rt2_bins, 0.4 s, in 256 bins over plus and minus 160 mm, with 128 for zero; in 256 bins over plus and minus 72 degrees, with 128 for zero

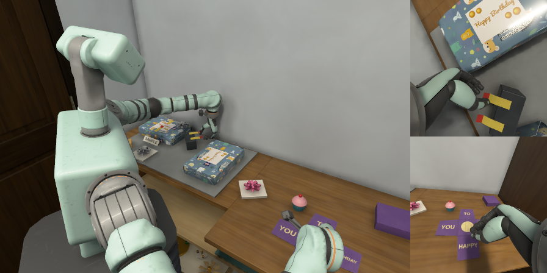R 474 -302 160, 0 56 -83, 100 -1 0, 0, tips 10 33 104, 18 39 104, 3 41 105. L 507 453 74, -52 48 -71, -52 47 71, 20, tips 12 -23 105, 17 -56 105, 3 -56 105. Base. Camera 62 -640 750, 33 80 -50, 91 -41 -5

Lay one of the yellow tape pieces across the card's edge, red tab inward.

0 128 128 128 128 128 128 254 128 128 128 128 128 128 128 128 128 122 133 121 128 129 128 192 128 128 128 128 128 128 128 128 128 128 128 128
